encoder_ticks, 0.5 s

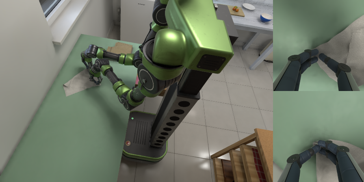R joints 0 7 89 -21 -55 -149, 591 -259 175, 9 -4 -100, -90 42 -9, 0, tips 0 -4 141, 12 7 144, -12 6 144. L joints -46 14 79 -26 -64 -135, 478 -126 166, -2 0 -100, 99 -10 -2, 0, tips 0 10 145, 12 -8 146, -12 -8 146. Torso joints 657. Base. Camera 147 617 1190, 1 -58 -82, -98 -15 9
2048,2125,3063,1806,1419,350,0,0,-4,141,12,7,144,-12,6,144,1529,2210,2952,1751,1317,514,0,0,10,145,12,-8,146,-12,-8,146,657,0,0,2048

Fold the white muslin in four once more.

2048,2125,3063,1806,1420,350,0,0,7,136,12,-3,140,-12,-4,139,1543,2233,2928,1757,1324,500,36,0,27,146,12,-26,147,-12,-26,147,657,0,0,2048
